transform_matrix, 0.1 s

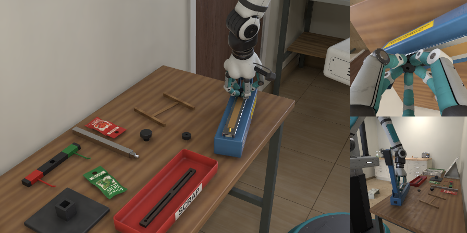R 412 222 90, 17 -25 -95, 77 64 -3, 22, tips 0 -18 145, 17 -6 143, 10 15 145, -12 16 146, -18 -5 145. Base. Camera -346 1079 731, 66 -52 -54, -63 -78 -3
matrix: -0.620 0.766 0.170 0.412 0.724 0.642 -0.254 0.222 -0.304 -0.034 -0.952 0.090; gripper: 0.022; thumb: 0.000 -0.018 0.145; index: 0.017 -0.006 0.143; middle: 0.010 0.015 0.145; ring: -0.012 0.016 0.146; little: -0.018 -0.005 0.145
base: 0.000 0.000 0.000

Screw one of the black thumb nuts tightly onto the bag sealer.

matrix: -0.231 0.956 0.178 0.413 0.927 0.272 -0.258 0.222 -0.295 0.105 -0.950 0.089; gripper: 0.007; thumb: 0.000 -0.013 0.142; index: 0.013 -0.002 0.143; middle: 0.006 0.009 0.141; ring: -0.006 0.005 0.140; little: -0.009 -0.005 0.141
